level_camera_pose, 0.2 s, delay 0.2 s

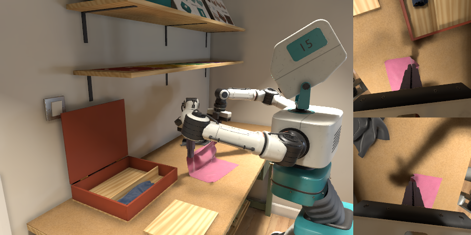R 216 474 1362, -11 99 -2, 79 7 -61, 2. L 65 484 1161, 0 99 11, -78 -7 62, 2. Base. Camera 596, 0 25 97, 100 1 0
R554618590489599498579507439002 L516621540500599511422493562002 B500500500

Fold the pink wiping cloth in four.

R552618592489599498579507439003 L513620543500599511421493561003
